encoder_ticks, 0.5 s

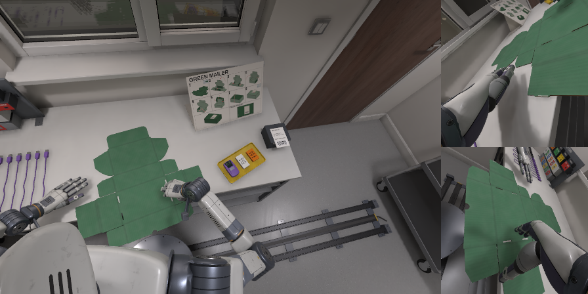R joints 5 36 -37 120 47 -71 -33, 350 -102 798, 1 -9 -100, 22 97 -8, 96, tips 15 -12 123, 21 106 124, 4 106 125, -13 107 122, -28 104 102. L joints -33 74 -25 104 50 9 0, 320 366 730, 18 -12 -98, -83 51 -22, 30, tips 55 -104 74, 27 -144 97, 5 -153 101, -18 -145 97, -39 -120 88. Torso joints 745. Base. Camera 132 -185 1793, 44 -9 -89, 3 -99 12
2104,2453,1632,3416,2584,1239,1673,96,15,-12,123,21,106,124,4,106,125,-13,107,122,-28,104,102,1670,2886,1762,3232,2616,2147,2043,30,55,-104,74,27,-144,97,5,-153,101,-18,-145,97,-39,-120,88,745,0,0,2048

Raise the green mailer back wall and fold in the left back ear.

2098,2447,1537,3439,2598,1260,1502,96,15,-12,123,21,106,124,4,107,125,-13,107,122,-28,104,102,2042,2820,1407,2953,2221,2449,2375,30,55,-104,74,27,-144,96,5,-154,102,-17,-145,98,-40,-123,85,745,0,0,2048
